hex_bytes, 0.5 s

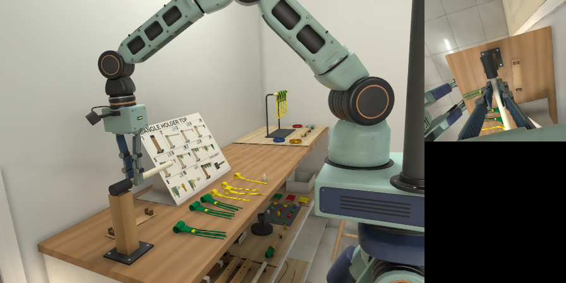R -221 236 746, 1 100 1, -88 0 48, 15. Base. Camera 423, -2 21 98, 100 8 0

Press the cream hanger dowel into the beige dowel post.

8258047FF800800800FFF800800800
